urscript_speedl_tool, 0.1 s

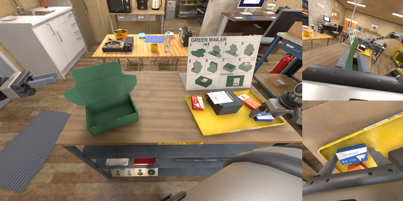R 556 477 343, 0 98 19, -100 0 2, 99. L -368 260 360, 91 0 41, 40 -11 -91, 30. Base. Head -24 47. Camera 1339, 0 73 68, 100 0 0

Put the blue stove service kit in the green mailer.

speedl(in_tool([-0.002, -0.008, -0.002, 0.00, 0.00, 0.00]), a=5) # right
rq_move(118) # right
speedl(in_tool([0.000, 0.000, 0.000, 0.00, 0.00, 0.00]), a=5) # left
rq_move(186) # left
set_base([0.000, 0.000, 0.00])
set_head([0.00, 0.00])
